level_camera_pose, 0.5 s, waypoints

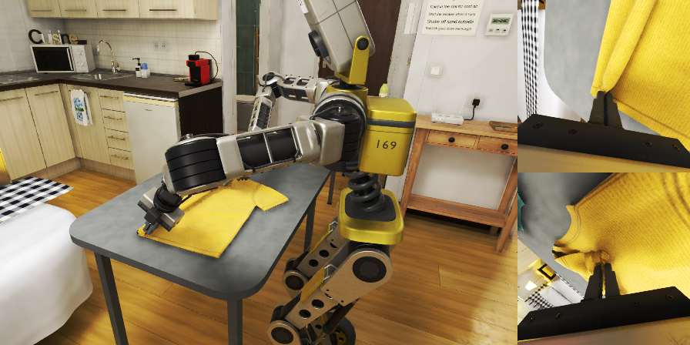R -114 514 1055, -52 82 24, 50 52 -69, 6. L -300 517 750, -52 82 25, 77 57 -28, 3. Base. Camera 545, 1 41 91, 100 -2 0
R471629514448582524550552431006 L425629438448582525577557472003 B500500500

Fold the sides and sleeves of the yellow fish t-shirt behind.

R474628512448582524550552431026 L427629436448582525577557472026
